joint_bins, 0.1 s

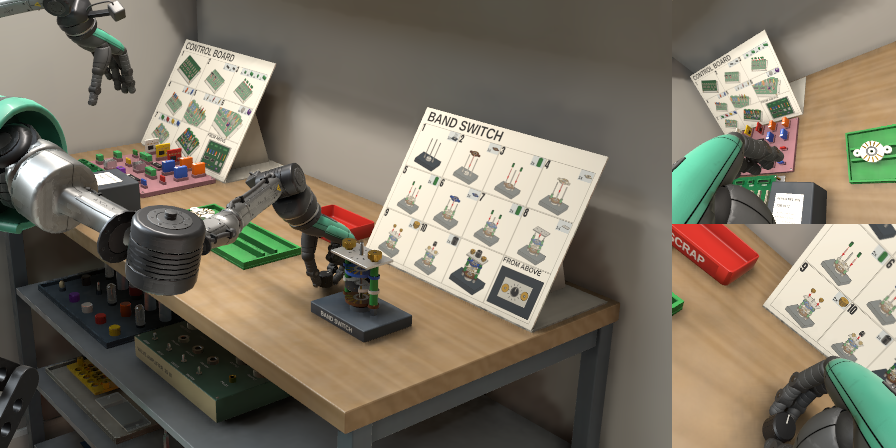R joints -46 69 53 112 56 -61 39, 424 -544 864, 0 1 -100, 87 -49 -1, 17, tips 15 31 124, 24 63 125, 6 63 125, -10 43 56, -22 42 51. L joints 121 13 -81 90 -105 95 -105, 506 -67 1127, 0 0 -100, -100 0 0, 96, tips 15 12 123, 21 -106 124, 4 -106 125, -13 -107 122, -28 -104 102. Torso joints 211. Base. Camera -989 -1151 1525, 87 36 -34, 39 -92 1

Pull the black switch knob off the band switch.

128 128 128 128 128 128 128 7 128 129 128 128 128 128 128 128 128 128 128 128 128 128 128 128 128 128 128 128 128 128 255 128 128 128 128 128 128 128 128 128 128 128 128 128 128 128 128 128 128 128
